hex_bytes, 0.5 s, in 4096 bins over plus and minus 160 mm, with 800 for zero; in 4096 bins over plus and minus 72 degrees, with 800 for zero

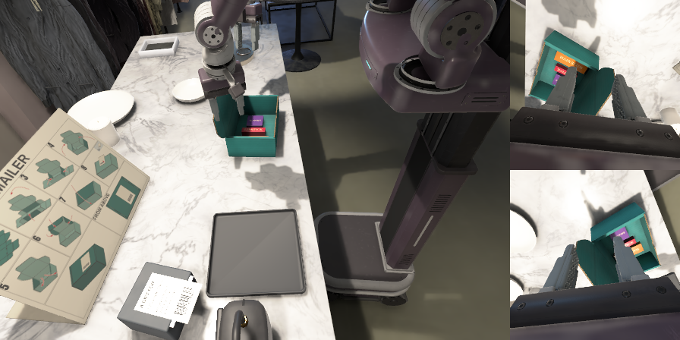R -63 436 984, -5 99 -16, 89 -3 -46, 51. L -103 435 618, -2 99 17, -97 2 -26, 51. Base. Camera 663, -6 73 69, 100 8 0

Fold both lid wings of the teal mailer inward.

6EA62986E7BB7C65FB9B870B9D88768337CEA079B6800800800
